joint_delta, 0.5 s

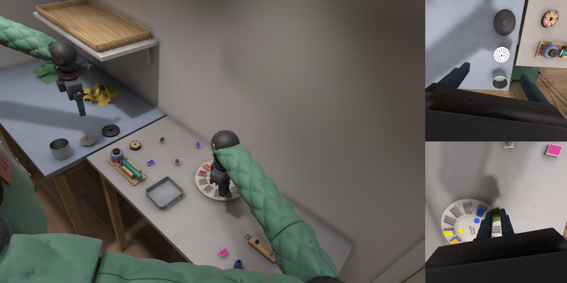R joints 66 36 -88 109 -117 91 -35, 676 -89 83, 4 -13 -99, -94 -33 1, 18. L joints 73 101 -96 139 -106 73 -139, 398 502 184, 0 0 -100, 0 -100 0, 110. Torso joints 787. Camera 209 -487 853, 51 54 -67, 78 -61 10

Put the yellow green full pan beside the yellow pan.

R532459481422504451259482 L500500500501500500500500
